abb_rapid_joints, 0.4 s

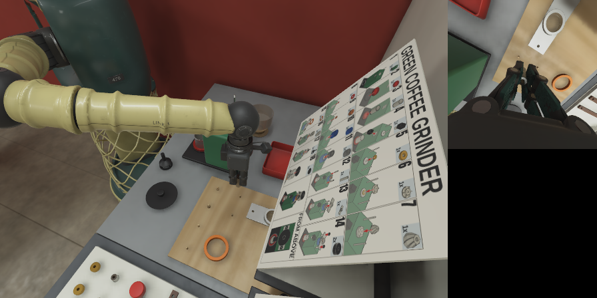R joints 105 7 71 76 -72 -77 18, 810 163 904, 1 0 -100, 73 -68 1, 9. Torso joints 561. Camera 1130 -86 1491, -56 35 -75, 55 84 -2
MoveAbsJ [104.7,6.8,70.9,76.2,-71.7,-77.0,17.9], vmax, fine, tool0;
g_MoveTo 9.1;
Set_torso [560.5];

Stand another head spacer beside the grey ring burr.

MoveAbsJ [109.5,3.5,74.0,77.6,-67.8,-80.4,26.3], vmax, fine, tool0;
g_MoveTo 0.2;
